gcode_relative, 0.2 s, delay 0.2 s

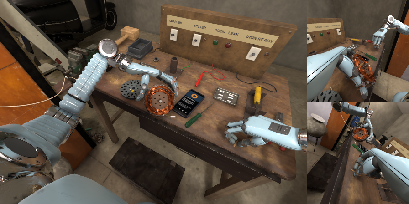R 478 -111 776, -1 -2 -100, 26 97 -2, 7, tips 16 77 127, 25 101 127, 7 100 127, -9 63 72, -21 61 62. L 486 210 823, -45 -37 -81, -66 75 3, 108, tips 16 -13 121, 25 -165 121, 7 -165 122, -11 -166 117, -28 -163 96. Camera 156 39 1223, 56 32 -76, 50 -87 0

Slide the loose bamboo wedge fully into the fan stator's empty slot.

T1 G91 G1 X0.0 Y0.0 Z0.0 A0.0 B0.0 C0.0 S0.0
T1 M100 (thumb) 0.1 7.3 -1.3
T1 M100 (index) 0.0 -1.9 -0.8
T1 M100 (middle) 0.0 -1.2 0.0
